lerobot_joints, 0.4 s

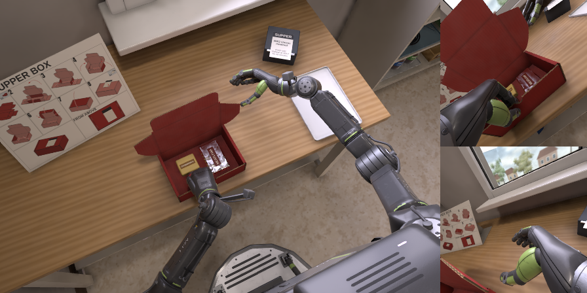R joints 41 26 -29 59 89 -41 11, 655 -147 913, 8 86 -51, 100 -9 0, 72, tips 15 3 124, 21 91 125, 4 90 125, -12 92 122, -28 93 108. L joints 21 25 -52 115 -3 -79 52, 438 69 838, 13 0 -99, -99 10 -13, 0, tips 16 -39 124, 22 -52 126, 5 -50 124, -13 -48 122, -28 -49 109. Torso joints 464. Base. Camera 148 166 1885, 34 -17 -92, -42 -91 1
{"right_j1.pos": 40.8, "right_j2.pos": 25.7, "right_j3.pos": -29.5, "right_j4.pos": 59.4, "right_j5.pos": 89.2, "right_j6.pos": -41.1, "right_j7.pos": 11.4, "right_grip.pos": 75, "right_thumb_x.pos": 14.7, "right_thumb_y.pos": 3.3, "right_thumb_z.pos": 124.5, "right_index_x.pos": 21.3, "right_index_y.pos": 90.6, "right_index_z.pos": 125.4, "right_middle_x.pos": 4.0, "right_middle_y.pos": 90.4, "right_middle_z.pos": 125.2, "right_ring_x.pos": -12.4, "right_ring_y.pos": 91.7, "right_ring_z.pos": 121.8, "right_little_x.pos": -27.7, "right_little_y.pos": 92.6, "right_little_z.pos": 108.0, "left_j1.pos": 20.8, "left_j2.pos": 24.6, "left_j3.pos": -52.2, "left_j4.pos": 115.4, "left_j5.pos": -2.8, "left_j6.pos": -79.1, "left_j7.pos": 51.8, "left_grip.pos": 0, "left_thumb_x.pos": 16.4, "left_thumb_y.pos": -39.4, "left_thumb_z.pos": 123.7, "left_index_x.pos": 22.4, "left_index_y.pos": -51.8, "left_index_z.pos": 126.1, "left_middle_x.pos": 4.6, "left_middle_y.pos": -50.3, "left_middle_z.pos": 124.5, "left_ring_x.pos": -12.9, "left_ring_y.pos": -48.2, "left_ring_z.pos": 121.8, "left_little_x.pos": -28.1, "left_little_y.pos": -48.7, "left_little_z.pos": 109.5, "t1.pos": 464.3, "forward.pos": 0.0, "left.pos": 0.0, "turn_left.pos": 0.0}

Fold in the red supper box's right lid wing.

{"right_j1.pos": 40.9, "right_j2.pos": 25.5, "right_j3.pos": -29.5, "right_j4.pos": 59.1, "right_j5.pos": 89.3, "right_j6.pos": -41.2, "right_j7.pos": 11.1, "right_grip.pos": 75, "right_thumb_x.pos": 14.8, "right_thumb_y.pos": 3.4, "right_thumb_z.pos": 124.4, "right_index_x.pos": 21.3, "right_index_y.pos": 91.2, "right_index_z.pos": 125.3, "right_middle_x.pos": 4.3, "right_middle_y.pos": 89.9, "right_middle_z.pos": 125.2, "right_ring_x.pos": -12.4, "right_ring_y.pos": 91.5, "right_ring_z.pos": 121.8, "right_little_x.pos": -27.6, "right_little_y.pos": 92.7, "right_little_z.pos": 108.3, "left_j1.pos": 19.9, "left_j2.pos": 24.5, "left_j3.pos": -52.5, "left_j4.pos": 113.7, "left_j5.pos": -3.8, "left_j6.pos": -77.0, "left_j7.pos": 52.3, "left_grip.pos": 0, "left_thumb_x.pos": 19.1, "left_thumb_y.pos": -70.8, "left_thumb_z.pos": 106.8, "left_index_x.pos": 18.9, "left_index_y.pos": -30.7, "left_index_z.pos": 115.8, "left_middle_x.pos": 4.9, "left_middle_y.pos": -42.8, "left_middle_z.pos": 119.6, "left_ring_x.pos": -11.6, "left_ring_y.pos": -43.6, "left_ring_z.pos": 119.2, "left_little_x.pos": -27.9, "left_little_y.pos": -48.6, "left_little_z.pos": 109.4, "t1.pos": 464.2, "forward.pos": 0.0, "left.pos": 0.1, "turn_left.pos": 0.0}
